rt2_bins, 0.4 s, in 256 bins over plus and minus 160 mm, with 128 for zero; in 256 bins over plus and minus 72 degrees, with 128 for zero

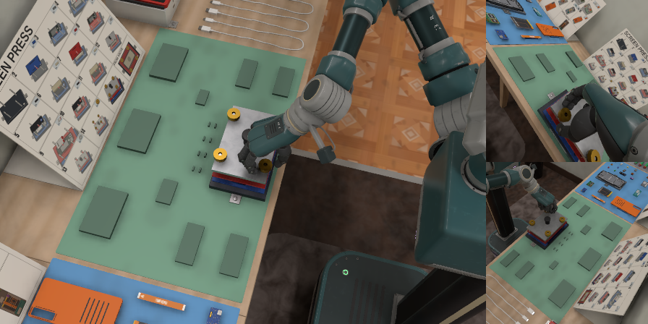R 424 -42 87, 0 -2 -100, 91 41 -1, 37, tips 15 20 125, 24 73 125, 6 73 125, -10 40 66, -21 39 59. Base. Camera 351 498 1051, 11 -48 -87, -97 -26 2

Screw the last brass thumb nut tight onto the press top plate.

0 128 128 128 129 128 135 155 128 128 128 128 128 128 128 128 128 128 128 128 128 128 128 128 128 128
